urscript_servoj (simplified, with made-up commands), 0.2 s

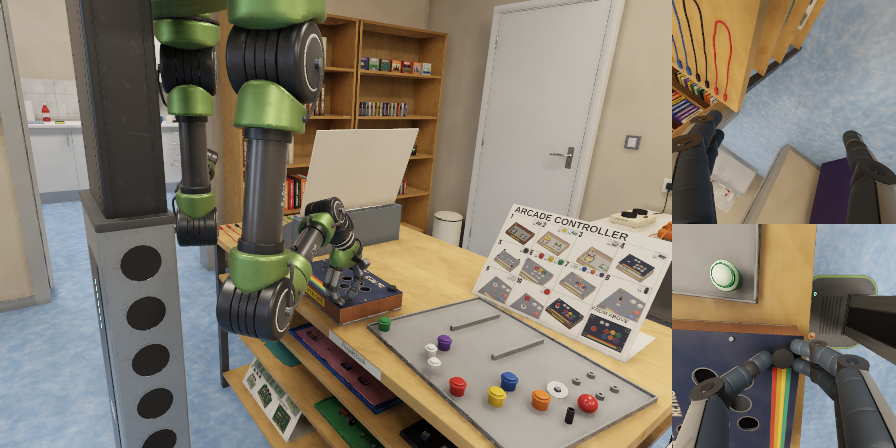R joints -38 -18 124 -21 -74 -147, 352 -54 875, -2 -1 -100, -100 -9 2, 20, tips 0 -21 144, 12 15 145, -12 16 146. L joints 69 -9 126 -30 -114 -46, 165 595 941, 16 53 -83, -85 -36 -39, 126, tips 0 75 145, 12 -74 147, -12 -74 147. Torso joints 665. Base. Camera -236 -837 1366, 55 78 -29, 82 -57 4
right: servoj([-0.6691, -0.3060, 2.1663, -0.3712, -1.2895, -2.5716])
right: rq_move(215)
right: set_thumb([0.000, -0.021, 0.144])
right: set_index([0.012, 0.015, 0.145])
right: set_middle([-0.012, 0.016, 0.146])
left: servoj([1.2021, -0.1538, 2.2039, -0.5220, -1.9814, -0.8011])
left: rq_move(0)
left: set_thumb([0.000, 0.075, 0.145])
left: set_index([0.012, -0.074, 0.147])
left: set_middle([-0.012, -0.074, 0.147])
set_torso([0.665])
set_base([0.000, 0.000, 0.0000])

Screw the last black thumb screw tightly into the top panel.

right: servoj([-0.6222, -0.3315, 2.1863, -0.2398, -1.1975, -2.7756])
right: rq_move(255)
right: set_thumb([0.000, -0.005, 0.138])
right: set_index([0.012, 0.004, 0.141])
right: set_middle([-0.012, 0.004, 0.142])
set_base([0.000, 0.000, -0.0003])
